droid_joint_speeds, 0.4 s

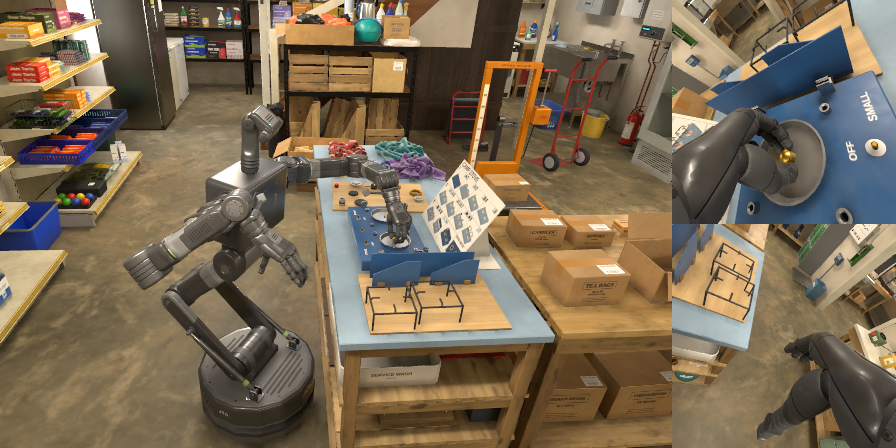R joints 122 85 -77 111 -84 91 -162, 392 -402 242, 0 0 -100, 99 17 0, 96, tips 15 -12 123, 21 106 124, 4 106 125, -13 107 122, -28 104 102. L joints 86 55 -71 105 80 -66 13, 521 193 71, 0 1 -100, -79 61 1, 22, tips 15 -28 125, 24 -65 125, 6 -65 126, -10 -40 65, -22 -39 58. Torso joints 236. Base. Camera 919 -1264 962, -35 80 -49, 91 42 3

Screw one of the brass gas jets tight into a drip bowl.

[0.00, 0.00, 0.00, 0.00, 0.00, 0.00, 0.00, 0.00, 0.000, 0.000, 0.000, 0.000, 0.000, 0.000, 0.000, 0.000, 0.000, 0.000, 0.000, 0.000, 0.000, 0.000, 0.000, 0.01, -0.36, -0.03, 0.25, -0.99, -1.09, 2.23, 0.84, 0.001, -0.015, -0.003, 0.000, 0.002, 0.000, 0.000, 0.008, -0.004, 0.000, 0.000, 0.000, 0.000, 0.000, 0.000, 0.001, 0.000, 0.000, 0.000]
